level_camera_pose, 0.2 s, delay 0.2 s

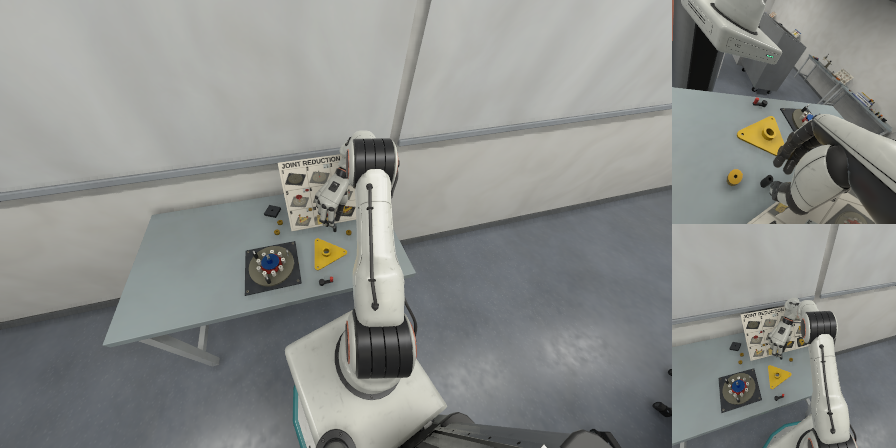R -8 737 628, -4 100 -6, -60 -7 -79, 22, tips 22 45 177, 34 87 178, 9 88 178, -14 57 94, -30 56 84. Camera 804, 0 77 64, 100 0 0
R498684407496600494440493421022t500500500i500500500m500500500r500500500l500500500

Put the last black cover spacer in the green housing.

R498687407497600495440494421021t500499499
